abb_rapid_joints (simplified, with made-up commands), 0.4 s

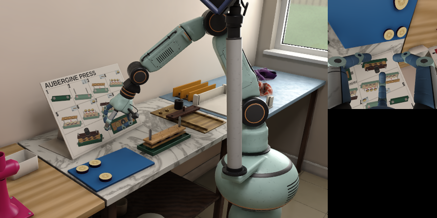R joints -46 15 111 -18 25 4, 380 385 153, 32 28 -91, 50 76 41, 54, tips 0 -36 139, 30 17 139, -30 17 139. Torso joints 274. Base. Camera -595 1218 721, 60 -72 -36, -75 -65 5
MoveAbsJ [-46.1,15.2,110.5,-17.8,24.5,4.1], v10, fine, tool0;
g_MoveTo 53.6;
Set_thumb [0.0,-35.6,139.0];
Set_index [29.7,17.4,138.6];
Set_middle [-29.7,17.2,138.6];
Set_torso [273.9];
Set_base [0.0,0.0,0.0];

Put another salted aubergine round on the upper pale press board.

MoveAbsJ [-49.4,26.6,102.8,-21.1,20.0,-2.0], v300, fine, tool0;
g_MoveTo 58.4;
Set_thumb [0.0,-37.3,138.7];
Set_index [32.1,18.8,139.1];
Set_middle [-32.1,18.7,139.1];
Set_base [-0.1,0.0,0.0];
